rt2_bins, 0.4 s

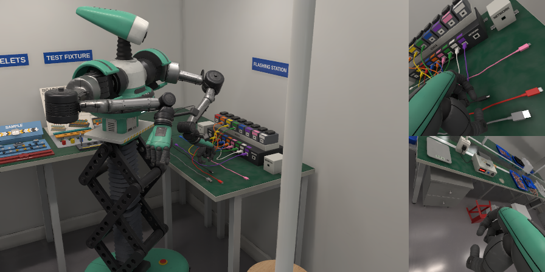R 377 -359 251, 0 0 -100, 26 -97 0, 8, tips 18 30 107, 18 64 108, 6 44 74, -10 40 66, -21 39 60. L 322 144 63, 0 1 -100, -39 -92 -1, 8, tips 18 -31 106, 18 -63 107, 6 -44 74, -10 -40 66, -21 -39 60. Base. Camera 935 -1410 763, -35 88 -32, 93 37 0

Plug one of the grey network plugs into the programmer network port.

0 128 128 128 128 128 128 233 128 128 128 128 128 128 128 128 128 128 128 128 128 128 128 130 113 104 128 128 89 234 128 128 128 128 128 128 128 128 128 128 128 128 128 128 128 128 128 128
